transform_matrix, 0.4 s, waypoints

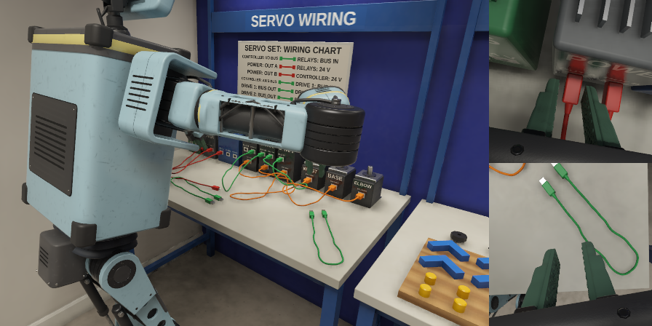R 397 -401 221, 31 5 -95, 14 -99 -1, 25. L 687 395 61, 50 -1 -87, -1 -100 0, 25. Base. Camera -427 -811 566, 72 60 -34, 64 -77 2
right matrix: 0.941 0.138 0.310 0.397 0.129 -0.990 0.050 -0.401 0.314 -0.007 -0.949 0.221; gripper: 0.025
left matrix: 0.869 -0.005 0.496 0.687 -0.002 -1.000 -0.007 0.395 0.496 0.005 -0.869 0.061; gripper: 0.025
base: 0.000 0.000 0.000

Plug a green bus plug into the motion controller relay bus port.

right matrix: 0.940 0.138 0.311 0.397 0.129 -0.990 0.050 -0.401 0.315 -0.007 -0.949 0.221
left matrix: 0.868 -0.009 0.497 0.655 -0.006 -1.000 -0.008 0.392 0.497 0.003 -0.868 0.109
